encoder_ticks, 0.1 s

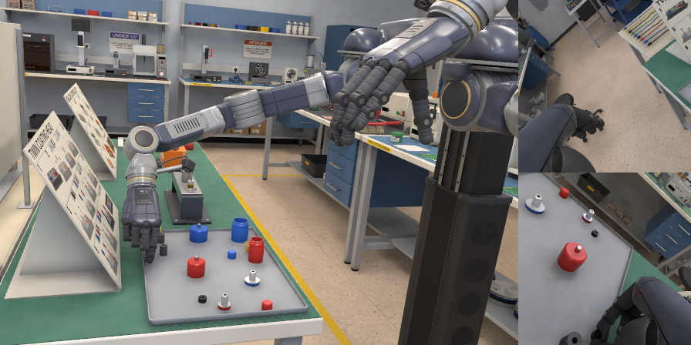R joints 14 70 -87 35 114 -65 -81, 598 -54 879, 0 1 -100, 0 100 1, 2, tips 15 35 125, 16 60 126, 6 43 70, -10 40 62, -21 39 56. L joints 93 89 -44 112 94 -98 18, 361 381 1226, 0 0 -100, -100 0 0, 96, tips 15 12 123, 21 -106 124, 4 -106 125, -13 -107 122, -28 -104 102. Torso joints 638. Base. Camera 664 867 1314, -29 -92 -26, -96 28 8
2210,2848,1060,2448,3347,1304,1122,2,15,35,125,16,60,126,6,43,70,-10,40,62,-21,39,56,3112,3059,1542,3317,3122,938,2255,96,15,12,123,21,-106,124,4,-106,125,-13,-107,122,-28,-104,102,638,0,0,2048

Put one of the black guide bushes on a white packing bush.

2214,2851,1059,2458,3343,1302,1132,0,15,40,123,16,54,125,6,43,70,-10,40,62,-21,39,56,3111,3060,1542,3317,3122,938,2256,96,15,12,123,21,-106,124,4,-106,125,-13,-107,122,-28,-104,102,638,0,0,2048
